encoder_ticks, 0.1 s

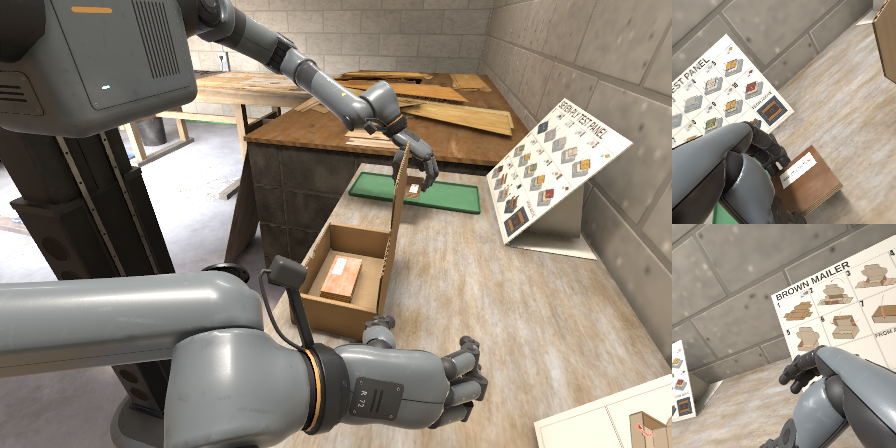R joints 11 60 -33 104 77 -12 50, 605 -207 154, 20 86 -47, 98 -22 0, 70, tips 17 4 124, 28 90 125, 6 90 125, -16 90 121. L joints 14 70 -41 109 35 -43 47, 562 324 99, 2 0 -100, -100 9 -2, 51, tips 16 -9 123, 26 -77 124, 6 -77 125, -14 -42 56. Torso joints 736. Base. Camera 572 -460 454, -22 82 -53, 96 26 0
2174,2730,1676,3232,2927,1907,2615,70,17,4,124,28,90,125,6,90,125,-16,90,121,2212,2848,1585,3293,2441,1555,2583,51,16,-9,123,26,-77,124,6,-77,125,-14,-42,56,736,0,0,2048

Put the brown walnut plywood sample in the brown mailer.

2173,2730,1676,3232,2926,1906,2615,70,17,4,124,28,90,125,6,90,125,-16,90,121,2156,2846,1599,3398,2350,1487,2669,36,17,-25,122,26,-71,124,6,-70,123,-13,-42,57,736,0,0,2048
